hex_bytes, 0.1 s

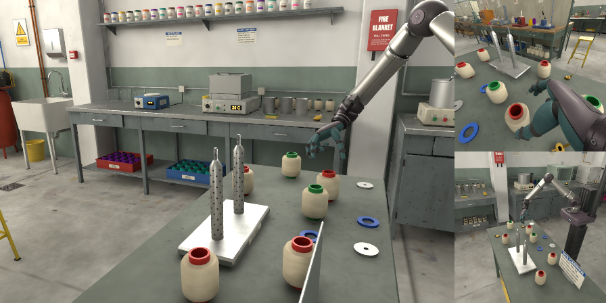R 335 314 1033, -4 79 -62, -100 0 6, 86, tips 15 -4 125, 24 97 125, 6 98 125, -10 40 66, -21 39 60. Base. Camera 456, 0 28 96, 100 1 0

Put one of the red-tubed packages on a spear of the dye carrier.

7E980A85E8008008001A7800800800800800800800800800800800800800800800800800800
